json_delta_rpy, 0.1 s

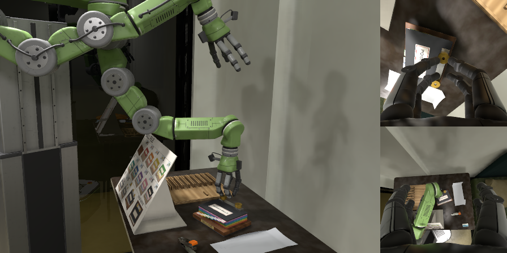R 465 405 579, 23 50 -83, 87 -48 -5, 126, tips 18 -74 147, 18 74 147, -18 74 147, -18 -74 147. L 419 484 96, 0 0 -100, -8 100 0, 14, tips 19 15 146, 18 -15 146, -18 -15 146, -18 14 146. Base. Camera 1086 -462 578, -66 72 -20, 73 68 2

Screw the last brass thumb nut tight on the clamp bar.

{"left": {"position": {"x": -1.1, "y": 3.4, "z": 0.0}, "rotation": {"roll": -0.1, "pitch": 0.0, "yaw": 12.4}}}
